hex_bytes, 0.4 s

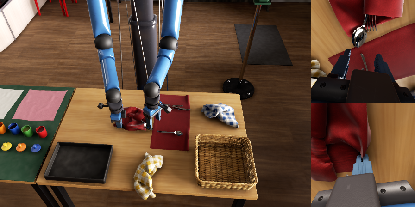R -236 1142 951, 0 100 -1, -10 -1 -100, 3. L -46 1089 929, 0 100 0, 65 0 76, 57. Base. Camera 1156, -2 72 70, 100 3 0

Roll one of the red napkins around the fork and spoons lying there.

800800800800800800FFF98474D86E8088059EE649800800800
